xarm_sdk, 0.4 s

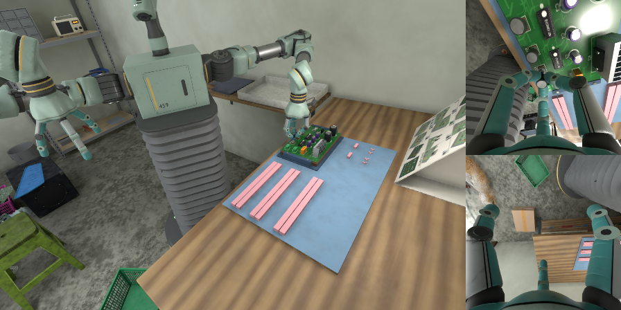R 354 -281 318, 0 0 -100, 0 100 0, 142, tips 0 -82 147, 71 41 147, -71 41 147. L 249 444 87, 0 -4 -100, 73 68 -3, 11, tips 0 10 145, 12 -7 146, -15 -9 146. Base. Camera 996 19 624, -79 16 -59, 28 95 -12
right.set_servo_cartesian([354.3, -281.1, 318.0, 180.0, -0.1, -180.0])
right.set_gripper_position(850)
right.move_thumb(0.0, -81.8, 146.7)
right.move_index(70.7, 40.8, 146.7)
right.move_middle(-70.7, 40.8, 146.7)
left.set_servo_cartesian([248.6, 444.0, 86.7, -178.2, 1.7, 133.2])
left.set_gripper_position(67)
left.move_thumb(0.0, 10.2, 145.4)
left.move_index(11.8, -6.5, 145.8)
left.move_middle(-14.6, -9.1, 146.5)
base.move(0.0, 0.0, 0.0)

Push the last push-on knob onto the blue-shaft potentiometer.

right.set_servo_cartesian([354.3, -281.2, 318.0, 179.9, -0.1, -180.0])
left.set_servo_cartesian([248.4, 443.4, 80.6, -178.2, 1.7, 133.2])
left.set_gripper_position(3)
left.move_thumb(-2.0, 2.0, 141.3)
left.move_index(-7.2, -5.3, 137.4)
left.move_middle(11.6, 4.5, 128.5)
base.move(0.1, 0.0, 0.0)
